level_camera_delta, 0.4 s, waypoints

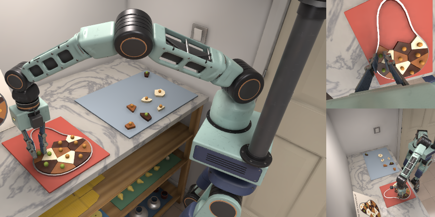R -357 678 684, 0 100 0, 70 0 71, 21. Base. Camera 719, 5 56 82, 100 -10 0

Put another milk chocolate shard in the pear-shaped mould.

R501486501500500500499
